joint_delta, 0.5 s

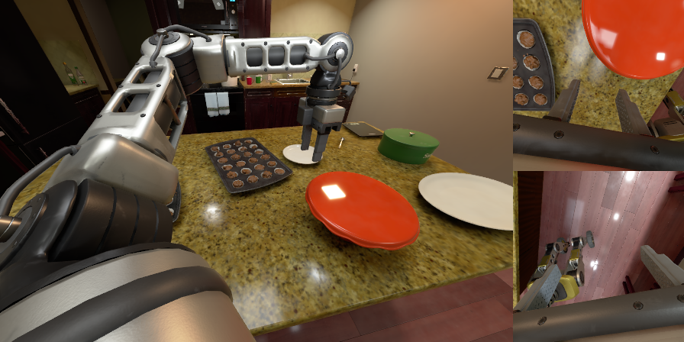R joints 10 136 15 98 140 -104 17, 300 -355 396, 0 0 -100, 0 -100 0, 110. L joints 125 50 -115 93 -68 92 13, 459 272 225, 0 0 -100, -44 -90 0, 50. Torso joints 464. Base. Head 49 35. Camera 97 67 440, 53 62 -58, 76 -65 0

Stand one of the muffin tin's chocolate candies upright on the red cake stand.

L483558444447460473760500 B500500500
